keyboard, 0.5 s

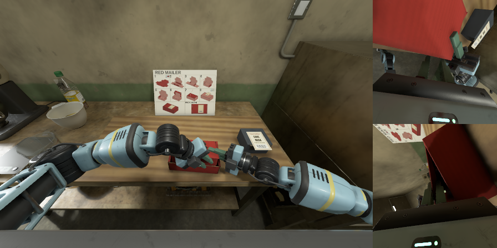R 106 447 320, -84 17 52, 1 95 -30, 7. L 78 435 257, 63 77 9, 74 -64 20, 24. Base. Head 0 42. Camera 1428, 0 67 74, 100 0 0

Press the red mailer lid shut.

R> x7 L> a29 r26 w27 e8 j20 z49
